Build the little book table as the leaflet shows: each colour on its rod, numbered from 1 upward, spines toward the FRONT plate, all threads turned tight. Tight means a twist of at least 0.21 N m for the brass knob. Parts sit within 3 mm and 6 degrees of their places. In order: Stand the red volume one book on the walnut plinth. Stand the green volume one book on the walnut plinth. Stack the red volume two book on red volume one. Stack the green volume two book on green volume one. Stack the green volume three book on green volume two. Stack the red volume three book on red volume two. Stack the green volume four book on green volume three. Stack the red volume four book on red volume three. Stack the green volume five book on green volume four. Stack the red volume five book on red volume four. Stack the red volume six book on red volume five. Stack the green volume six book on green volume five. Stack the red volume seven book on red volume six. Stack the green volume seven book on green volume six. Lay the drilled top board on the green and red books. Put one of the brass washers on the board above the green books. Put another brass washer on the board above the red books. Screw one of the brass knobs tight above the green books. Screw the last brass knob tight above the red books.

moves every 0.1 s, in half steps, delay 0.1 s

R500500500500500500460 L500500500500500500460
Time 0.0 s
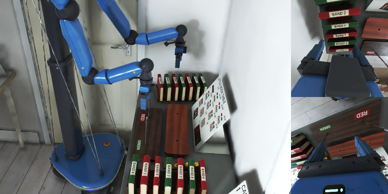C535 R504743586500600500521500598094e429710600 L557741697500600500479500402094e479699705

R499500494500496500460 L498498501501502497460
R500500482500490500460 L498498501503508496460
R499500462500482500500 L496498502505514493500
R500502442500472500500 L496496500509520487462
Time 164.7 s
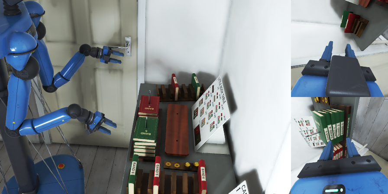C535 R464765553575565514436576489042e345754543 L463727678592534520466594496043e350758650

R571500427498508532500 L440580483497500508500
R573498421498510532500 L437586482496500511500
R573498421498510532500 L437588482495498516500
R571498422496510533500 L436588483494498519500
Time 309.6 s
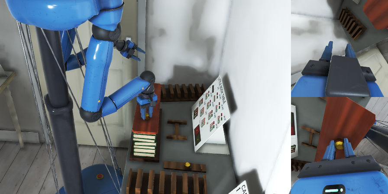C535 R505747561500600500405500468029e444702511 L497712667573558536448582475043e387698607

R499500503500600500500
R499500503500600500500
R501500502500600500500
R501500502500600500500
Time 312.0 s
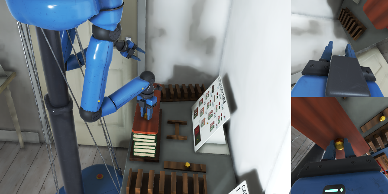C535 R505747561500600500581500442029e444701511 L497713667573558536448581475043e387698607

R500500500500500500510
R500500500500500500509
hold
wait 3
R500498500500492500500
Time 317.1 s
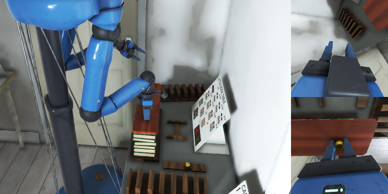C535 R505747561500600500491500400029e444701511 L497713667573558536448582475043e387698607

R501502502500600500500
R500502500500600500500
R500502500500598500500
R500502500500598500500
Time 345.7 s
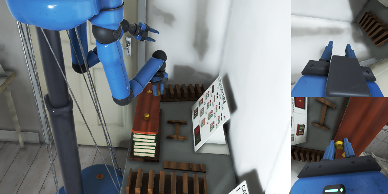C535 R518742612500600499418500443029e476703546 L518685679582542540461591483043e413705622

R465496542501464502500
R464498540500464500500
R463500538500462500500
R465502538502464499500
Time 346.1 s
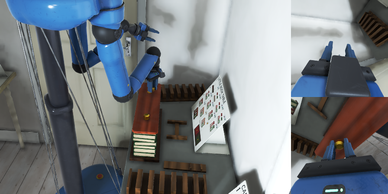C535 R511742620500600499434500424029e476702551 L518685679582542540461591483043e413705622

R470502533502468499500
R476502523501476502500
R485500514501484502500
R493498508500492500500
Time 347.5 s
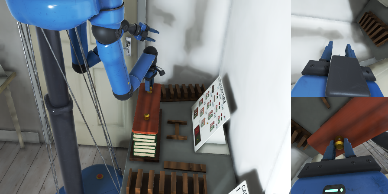C535 R509745624499600500451500413029e476701553 L518685679582542540461591483043e413705622

R500502500
R499504498
R499508498
R500508500
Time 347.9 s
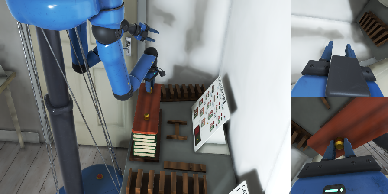C535 R509746624500600500451500413029e476701552 L518685679582542540461591483043e413705622

R500506500
hold
hold
hold
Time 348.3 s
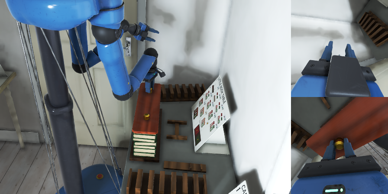C535 R509747624500600500451500413029e476701552 L518685679582542540461591483043e413705622

R502502499500544500500
R502502499500588500500
R500502500500602500500
R500502500500604500500
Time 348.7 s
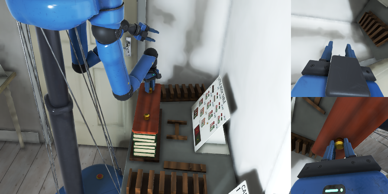C535 R509747624500600500414500449029e476701552 L518685679582542540461591483043e413705622

R500502500500604500500
R500502500500604500500
R500502500500604500500
R500502500500604500500
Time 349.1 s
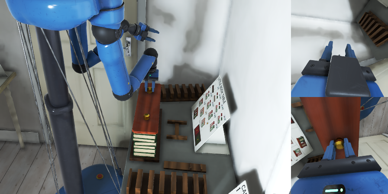C535 R510747624500600501403500526029e476701552 L518685679582542540461591483043e413705622

R500502500500604500500
R500502500500604500500
R500502500500604500500
R500502500500604500500
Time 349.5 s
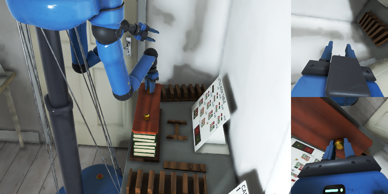C535 R510747624500600500451500587029e476701552 L518685679582542540461591483043e413705622

R500502500500604500500
R500502500500604500500
R500502500500604500500
R500502500500604500500
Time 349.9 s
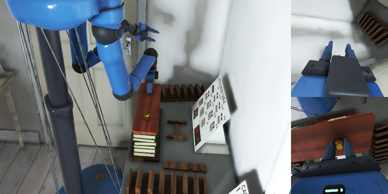C535 R510747624500600500528500596029e476701552 L518685679582542540461591483043e413705622

R500502500500604500500
R500502500500604500500
R500502500500604500500
R500502500500604500500
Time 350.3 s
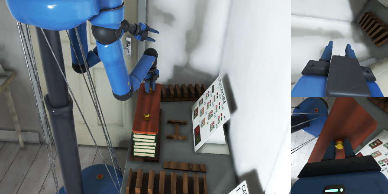C535 R510747623500600500588500548029e476701552 L518685679582542540461591483043e413705622

R500502500500604500500
R500502500500596500500
R500498500500560500500
R501496502500522500500
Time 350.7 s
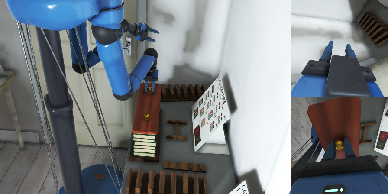C535 R510747623500600500599500485029e476701552 L518685679582542540461591483043e413705622

R501494502
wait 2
R501496502
R501500502500500500510
R500500500500500500509
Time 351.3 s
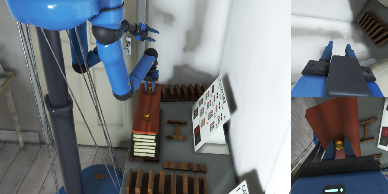C535 R510747623500600500599500483029e476701552 L518685679582542540462591483043e413705622

hold
hold
hold
R500500500
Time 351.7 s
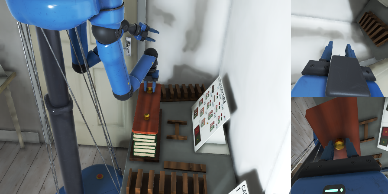C535 R510747624500600500599500483038e476701552 L518685679582542540461591483043e413705622

R500500500500492500500
R500500500500458500500
R499500498500420500500
R500500500500404500500
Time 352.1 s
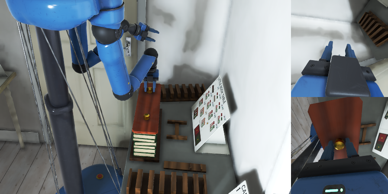C535 R510747624500600500599500515038e476701552 L518685679582542540461591483043e413705622

R500500500501402502500
R500498500501400502500
R499498498500400500500
R499500498500400500500
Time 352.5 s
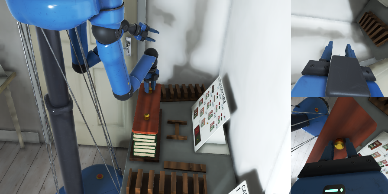C535 R510747624500600500553500585038e476701552 L518685679582542540461591483043e413705622

R500500500500402500500
R500500500500402500500
R498500501500400500500
R500500500500400500500
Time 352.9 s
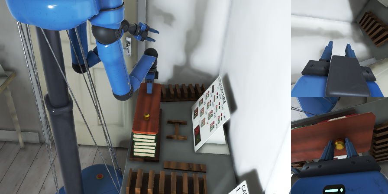C535 R510747624500600500489500599038e476701552 L518685679582542540461591483043e413705622

R500500500500400500500
R500500500500402500500
R499500498500402500500
R499498498500400500500
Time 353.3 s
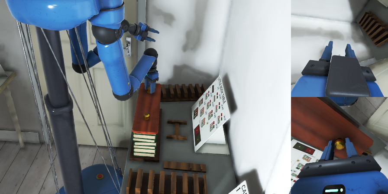C535 R510747624500600500423500564038e476701552 L518685679582542540461591483043e413705622

R500498500500400500500
R500500500500402500500
R500500500500402500500
R500500500500402500500
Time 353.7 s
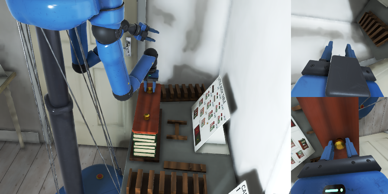C535 R510747624500600500401500484038e476701552 L518685679582542540461591483043e413705622

R500500500500400500500
R500500500500400500500
R500498500500402500500
R500498500500402500500
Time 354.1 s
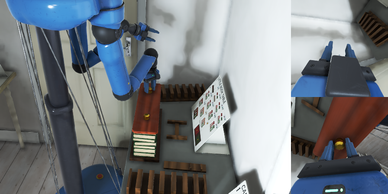C535 R510747624500600500433500426038e476701552 L518685679582542540461591483043e413705622

R500500500500400500500
R500500500500400500500
R500500500500400500500
R500500500500400500500
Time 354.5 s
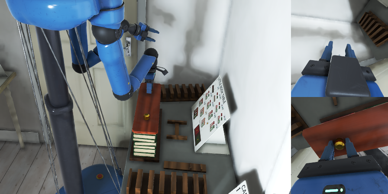C535 R510747624500600500503500400038e476701552 L518685679582542540461591483043e413705622

R500498500502402499500
R500498500502402499500
R499500498500408500500
R499500498500442500500
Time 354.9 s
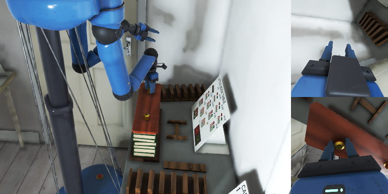C535 R510747624500600500570500428038e476701552 L518685679582542540461591483043e413705622

hold
R500500500500498500500
R500500500500500500492
hold
hold
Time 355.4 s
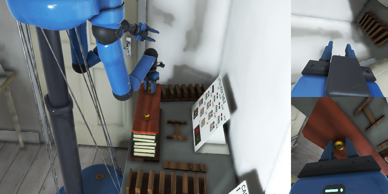C535 R510747624500600500576500435038e476701552 L518685679582542540461591483043e413705622

R500500500500502500492
hold
hold
R500500500500506500492
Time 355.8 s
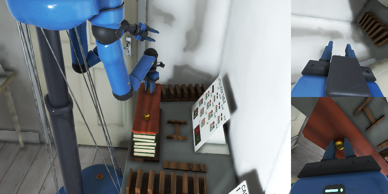C535 R510747624500600500576500434029e476701552 L518685679582542540461591483043e413705622

R500500500500542500500
R500500500500580500500
R500500500500596500500
R500500500500598500500
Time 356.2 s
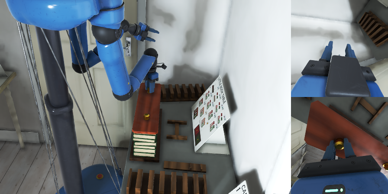C535 R510747624500600500543500410029e476701552 L518685679582542540461591483043e413705622

R500500500500600500500
R500500500500600500500
R500500500500598500500
R500500500500598500500
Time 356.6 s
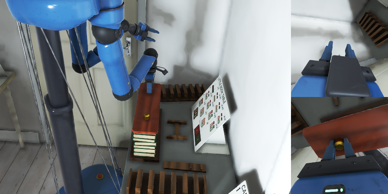C535 R510747624500600500468500405029e476701552 L518685679582542540461591483043e413705622

R500500500500600500500
R500500500500600500500
R500500500500600500500
R500500500500598500500
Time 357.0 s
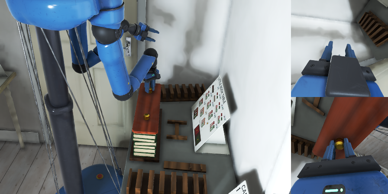C535 R510747624500600500411500454029e476701552 L518685679582542540461591483043e413705622

R500500500500598500500
R500500500500600500500
R500500500500600500500
R500500500500600500500
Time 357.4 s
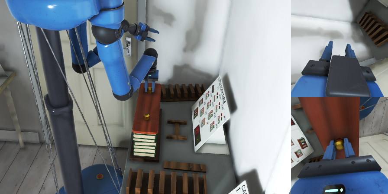C535 R510747624500600500404500528029e476701552 L518685679582542540461591483043e413705622

R500500500500600500500
R500500500500598500500
R500500500500598500500
R500500500500600500500
